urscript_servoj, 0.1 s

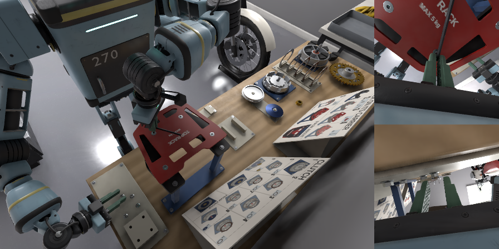R joints 42 41 -37 63 -63 86 -104, 437 -260 25, -14 90 -42, -99 -15 0, 26. L joints 114 3 -96 89 102 -85 118, 401 -64 263, 1 -1 -100, 55 -84 1, 4. Torso joints 503. Base. Camera 717 -216 771, -42 39 -82, 63 77 5
servoj([0.7245, 0.7177, -0.6510, 1.1036, -1.1009, 1.5022, -1.8105]) # right
rq_move(195) # right
servoj([1.9858, 0.0558, -1.6675, 1.5610, 1.7847, -1.4837, 2.0636]) # left
rq_move(245) # left
set_torso([0.503])
set_base([0.000, 0.000, 0.0000])

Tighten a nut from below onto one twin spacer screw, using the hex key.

servoj([0.7241, 0.7036, -0.6560, 1.0752, -1.1071, 1.5018, -1.8323]) # right
servoj([1.9735, 0.0572, -1.6736, 1.5625, 1.7748, -1.4743, 2.0602]) # left
rq_move(255) # left
set_base([0.000, 0.000, -0.0001])
